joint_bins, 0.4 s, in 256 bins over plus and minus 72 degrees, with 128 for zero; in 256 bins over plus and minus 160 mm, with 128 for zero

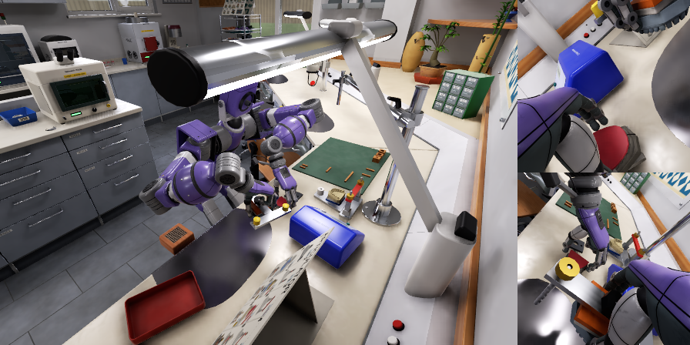R joints 110 67 -47 99 110 -90 -37, 486 -276 133, 4 -3 -100, 32 95 -1, 59, tips 15 10 124, 24 83 126, 6 87 126, -10 43 56. L joints 144 12 -101 114 67 -74 93, 461 -98 45, 0 0 -100, -96 28 0, 67, tips 15 -6 124, 24 -88 126, 6 -87 125, -10 -40 66. Torso joints 310. Base. Camera 889 -763 690, -54 64 -54, 78 63 -2

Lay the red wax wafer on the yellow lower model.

128 128 128 128 128 128 128 118 128 128 128 128 128 128 128 128 128 128 128 128 128 128 128 128 128 128 128 138 128 125 128 128 133 128 128 133 128 128 128 128 128 128 128 128
